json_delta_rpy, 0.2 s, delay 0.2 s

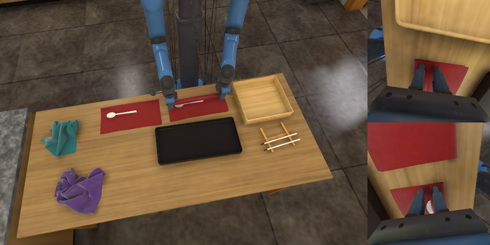R 356 -211 23, 0 0 -100, -100 0 0, 24. L 349 109 24, 0 0 -100, 100 0 0, 24. Base. Camera 1021 -232 1121, -44 6 -90, 18 98 -2

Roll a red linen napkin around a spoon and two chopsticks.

{"right": {"position": {"x": 12.7, "y": 0.1, "z": 8.0}, "rotation": {"roll": 0.1, "pitch": 0.3, "yaw": 0.0}, "grip": 0.39}, "left": {"position": {"x": 13.4, "y": -1.8, "z": 7.6}, "rotation": {"roll": 0.1, "pitch": 0.7, "yaw": 0.0}, "grip": 0.38}}
